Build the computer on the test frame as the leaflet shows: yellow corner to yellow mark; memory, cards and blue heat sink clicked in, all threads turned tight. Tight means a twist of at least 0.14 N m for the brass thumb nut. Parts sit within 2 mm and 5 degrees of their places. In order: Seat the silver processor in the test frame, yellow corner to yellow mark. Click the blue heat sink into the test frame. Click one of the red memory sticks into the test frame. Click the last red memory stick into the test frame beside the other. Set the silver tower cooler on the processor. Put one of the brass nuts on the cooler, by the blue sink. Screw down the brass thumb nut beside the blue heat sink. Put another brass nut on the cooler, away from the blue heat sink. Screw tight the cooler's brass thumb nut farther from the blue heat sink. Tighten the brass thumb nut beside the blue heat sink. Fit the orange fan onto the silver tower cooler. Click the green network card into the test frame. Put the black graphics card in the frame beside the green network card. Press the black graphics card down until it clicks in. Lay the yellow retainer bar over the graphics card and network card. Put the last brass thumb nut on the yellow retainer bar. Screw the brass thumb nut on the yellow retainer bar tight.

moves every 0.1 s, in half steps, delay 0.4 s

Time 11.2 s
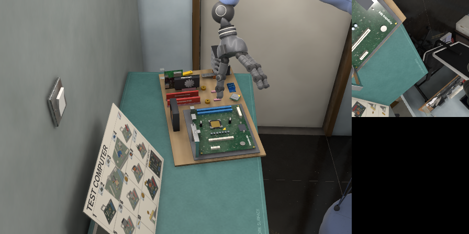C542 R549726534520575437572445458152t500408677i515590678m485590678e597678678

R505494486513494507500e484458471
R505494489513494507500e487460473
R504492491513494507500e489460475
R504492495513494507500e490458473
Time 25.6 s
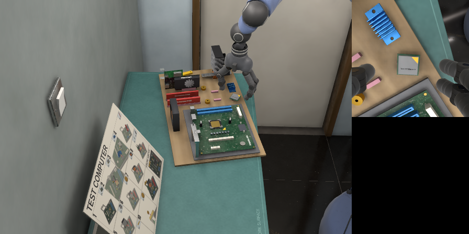C542 R554771589500600499588500453085t500440677i515547677m485547677e627651665

R501498498t500512483i500496499m500496499
R500498500t500512489
Rt500509494
Rt500498504i500498499m500498499
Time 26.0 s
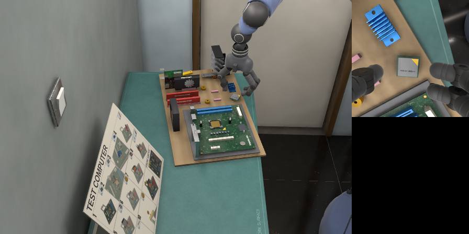C542 R554771589500600500589500454053t500455673i515531660m485531660e627651665

Rt500494503i500499500m500499500
Rt500499499
Rt500503496
Rt500504497
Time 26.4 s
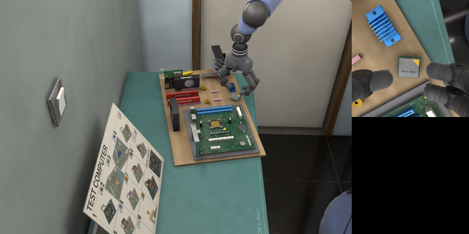C542 R554771589500600500589500454037t500469659i515528660m485528660e627651665

hold
R501498498t500503500i500501500m500501500
R502508497t500503500
R502522497
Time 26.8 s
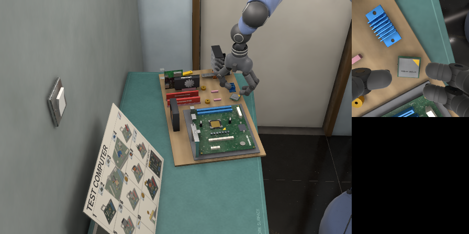C542 R554771589500600500589500454039t500466660i515528660m485528660e627651665

R502530497
R501530498
R502522497
R502514497
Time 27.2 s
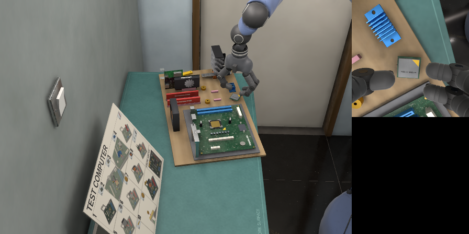C542 R554774589500600500589500454036t500470659i515528660m485528660e626653665

R501506498
hold
hold
Rt500504501i500495500m500495500
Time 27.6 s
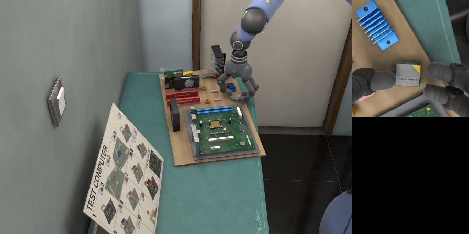C542 R554779589500600500589500454036t500470658i515528660m485528660e624656666

hold
Ri500495500m500495500
Rt500502500i500495500m500495500
Rt500502500i500495500m500495500
Ri500500499m500499500
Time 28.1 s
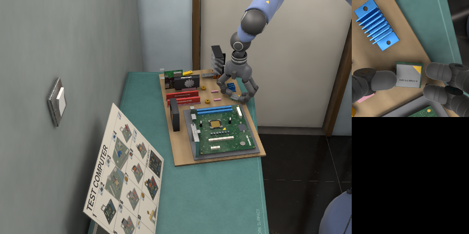C542 R554779589499600500589500454029t500474658i515525660m485525660e624656666

Rt500503501i500501500m500501500
Rt500503501
Rt500503501
Rt500503501
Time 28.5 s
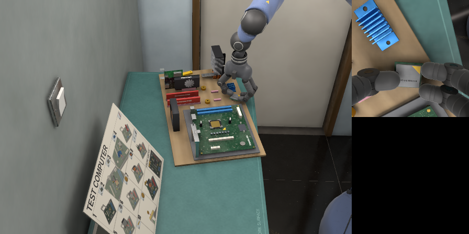C542 R554779589499600500589500454023t500476658i515522660m485522660e624656666

Rt500503501
hold
Rt500502501
Rt500502501
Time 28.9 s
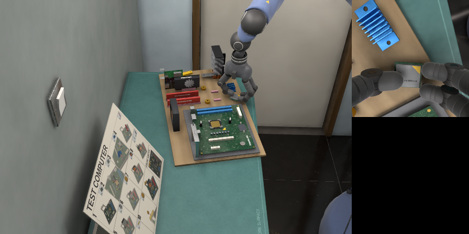C542 R554779589499600500589501454020t500480658i515523660m485523660e624656666

hold
Rt500502501
hold
Rt500501501
Rt500501501
Rt500502501
hold
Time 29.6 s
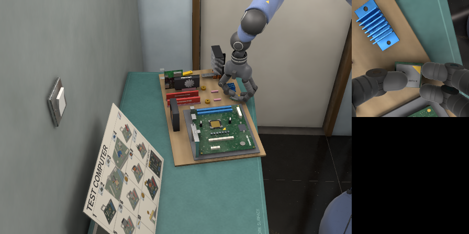C542 R554779589499600500589501454014t500487658i515523660m485523660e624656666

hold
Rt500501501
Rt500501501
hold
Rt500501501
Rt500501501
Rt500501501
Rt500501501
Rt500497500i500499499m500498499
Rt500499499i500497499m500497499
Ri500496499m500496499
Rm500497499
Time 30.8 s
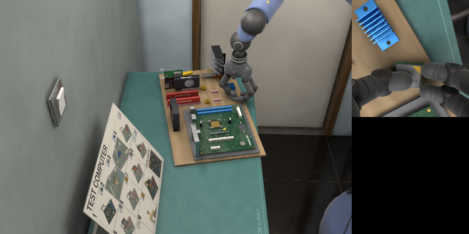C542 R554779589499600500589500454009t500491657i515523660m485522660e624656666

hold
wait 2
Rt500501500
hold
hold
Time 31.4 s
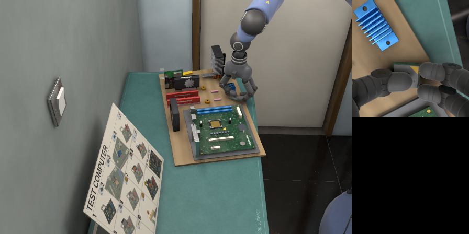C542 R554780589500600500589500454007t500491657i515520659m485520659e624656666

Rt500499501
Rt500491501i500503500m500503500
Rt500483503i500507501m500507501
Rt500480504i500508501m500508501
Rt500483503
Rt500486502
Rt500490501
Ri500501500m500501500
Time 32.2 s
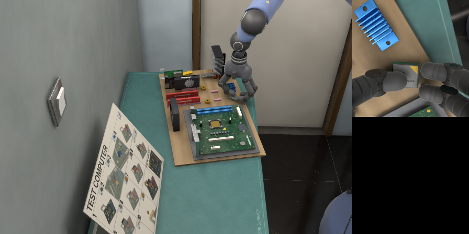C542 R554779589499600500589500454024t500479658i515525660m485525660e624656666

hold
hold
Rt500501500
Rt500503500
